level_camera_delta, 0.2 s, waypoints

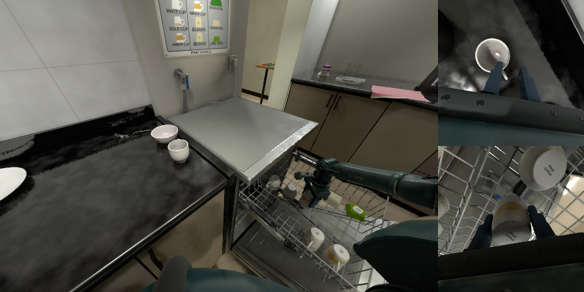R 417 609 397, 0 100 -1, 4 1 100, 57. L -841 268 103, -49 87 1, 3 1 100, 28. Base. Head -14 37. Camera 1225, 0 60 80, 100 0 0

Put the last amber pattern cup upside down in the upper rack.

R500514499500500500495 L490512500500486501500 B500500500 E501500
